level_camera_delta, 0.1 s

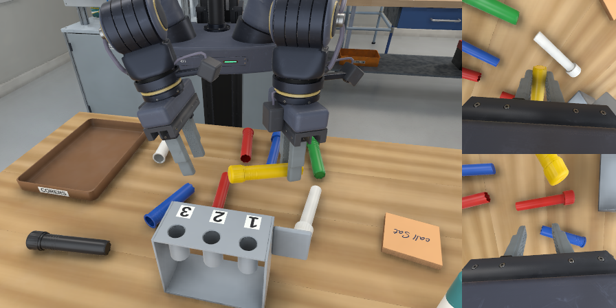R -71 314 432, 27 96 -7, -23 0 -97, 42. L 89 316 404, 1 100 -7, 23 -7 -97, 21. Camera 389, -1 58 82, 100 2 0

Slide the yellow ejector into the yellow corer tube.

R494506495490460515500 L501502518507454500479
